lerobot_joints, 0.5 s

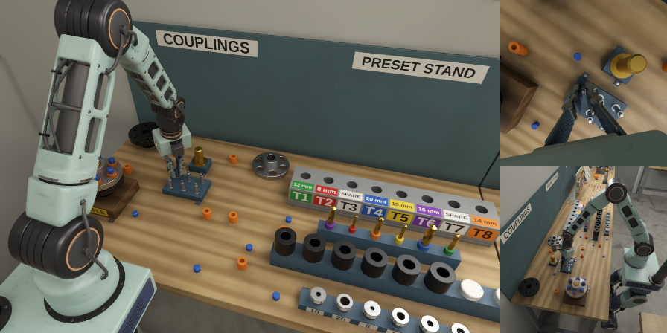R joints 4 33 7 115 11 24 -54, 512 54 52, 15 15 -98, 72 -69 0, 10. Torso joints 405. Base. Camera -225 -414 797, 72 21 -66, 28 -96 -1
{"j1.pos": 4.5, "j2.pos": 33.2, "j3.pos": 7.4, "j4.pos": 114.8, "j5.pos": 10.6, "j6.pos": 23.9, "j7.pos": -54.1, "grip.pos": 8, "t1.pos": 405.3, "forward.pos": 0.0, "left.pos": 0.0, "turn_left.pos": 0.0}

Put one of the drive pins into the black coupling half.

{"j1.pos": -2.1, "j2.pos": 29.4, "j3.pos": 4.0, "j4.pos": 108.3, "j5.pos": 9.2, "j6.pos": 33.3, "j7.pos": -43.3, "grip.pos": 0, "t1.pos": 405.3, "forward.pos": -0.2, "left.pos": -0.2, "turn_left.pos": 0.0}
